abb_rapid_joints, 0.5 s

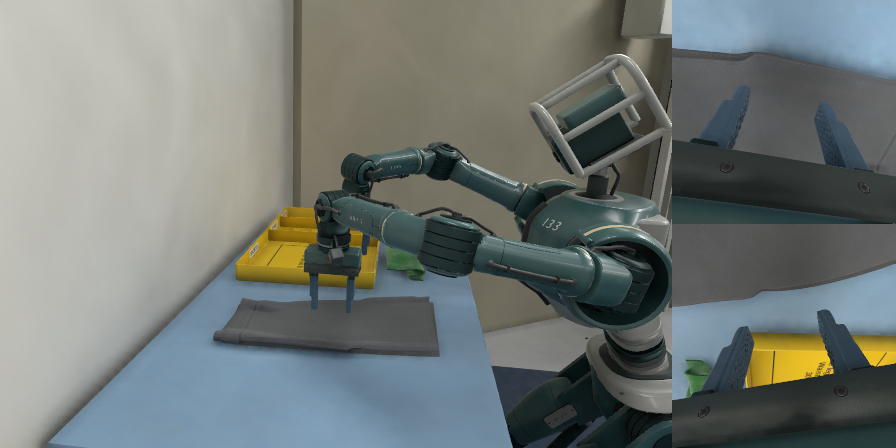R joints 112 16 -104 73 -77 96 -56, 538 -99 155, 8 -18 -98, 94 34 1, 60. L joints 105 23 -101 73 104 -89 -41, 547 117 104, 0 0 -100, 100 -1 0, 61. Torso joints 266. Base. Camera 390 1132 555, 14 -95 -26, -99 -15 2
T_ROB_R: MoveAbsJ [112.4,15.7,-103.5,72.7,-77.3,95.8,-56.0], vmax, fine, tool0;
T_ROB_R: g_MoveTo 60.2;
T_ROB_L: MoveAbsJ [104.9,22.7,-101.2,73.3,104.4,-89.0,-41.4], vmax, fine, tool0;
T_ROB_L: g_MoveTo 61.1;
Set_torso [265.6];
Set_base [0.0,0.0,0.0];

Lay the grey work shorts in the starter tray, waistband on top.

T_ROB_R: MoveAbsJ [104.3,18.3,-103.9,72.7,-76.8,87.3,-43.6], vmax, fine, tool0;
T_ROB_L: MoveAbsJ [100.8,22.7,-102.2,74.5,101.3,-85.2,-40.1], vmax, fine, tool0;
Set_base [0.0,-0.1,0.0];
